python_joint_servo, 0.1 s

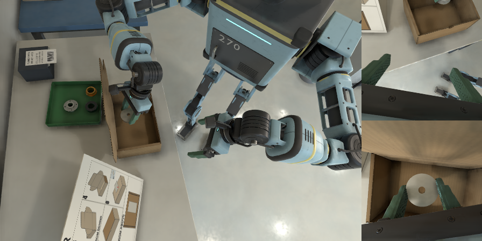R joints 98 39 -81 106 59 -94 88, 539 -198 118, 34 -15 -93, -39 -92 0, 51. L joints 98 38 -71 107 89 -70 -7, 499 58 200, 16 -54 -83, -96 -28 0, 110. Torso joints 460. Base. Camera 805 96 859, -44 -15 -89, -56 82 13
right.servo_j([1.702, 0.675, -1.409, 1.851, 1.037, -1.633, 1.538])
right.gripper.move(0.051)
left.servo_j([1.716, 0.661, -1.244, 1.866, 1.548, -1.214, -0.117])
left.gripper.move(0.110)
torso.move(0.460)
base.move(0.000, 0.000, 0.000)

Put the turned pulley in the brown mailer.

right.servo_j([1.634, 0.617, -1.439, 1.747, 0.960, -1.566, 1.544])
right.gripper.move(0.043)
left.servo_j([1.717, 0.661, -1.243, 1.868, 1.548, -1.214, -0.116])
